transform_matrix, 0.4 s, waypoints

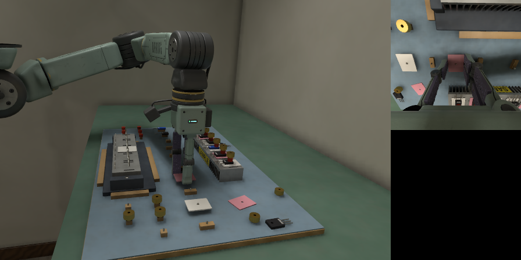R 524 -352 37, -1 0 -100, 36 93 0, 34. Base. Camera 214 -783 292, 58 76 -29, 80 -60 5
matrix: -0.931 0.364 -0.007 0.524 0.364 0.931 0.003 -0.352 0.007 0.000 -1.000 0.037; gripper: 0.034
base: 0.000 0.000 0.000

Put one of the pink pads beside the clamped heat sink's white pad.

matrix: -0.931 0.364 -0.006 0.505 0.364 0.931 0.003 -0.331 0.007 0.000 -1.000 0.085; gripper: 0.029
